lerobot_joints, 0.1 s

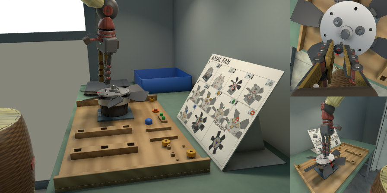R joints -7 -1 31 99 16 55 -21, 500 125 176, -7 21 -97, 31 -92 -23, 20. Torso joints 146. Base. Camera 416 -909 387, 23 93 -28, 97 -24 -3
{"j1.pos": -7.4, "j2.pos": -1.1, "j3.pos": 30.9, "j4.pos": 99.0, "j5.pos": 15.9, "j6.pos": 54.6, "j7.pos": -21.0, "grip.pos": 15, "t1.pos": 146.4, "forward.pos": 0.0, "left.pos": 0.0, "turn_left.pos": 0.0}

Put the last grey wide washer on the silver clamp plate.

{"j1.pos": -7.5, "j2.pos": -0.5, "j3.pos": 31.7, "j4.pos": 99.4, "j5.pos": 15.9, "j6.pos": 53.2, "j7.pos": -20.2, "grip.pos": 14, "t1.pos": 146.4, "forward.pos": 0.0, "left.pos": 0.0, "turn_left.pos": 0.0}
